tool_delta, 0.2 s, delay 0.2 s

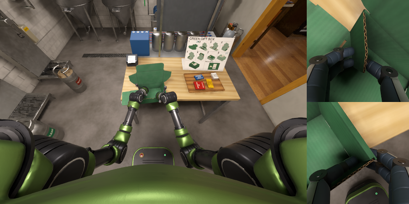R 92 742 466, 26 86 44, 93 -9 -37, 13, tips 0 -9 139, 12 23 146, -12 20 144. L -94 758 545, -13 81 57, 75 -29 59, 0, tips 0 2 143, 12 -14 144, -12 -13 143. Base. Camera 782, 0 87 50, 100 0 0

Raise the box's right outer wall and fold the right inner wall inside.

R478498491496499510487t500502498i500486495m500491498 L494498507500499500500t500482489i500511496m500514496 B500500500
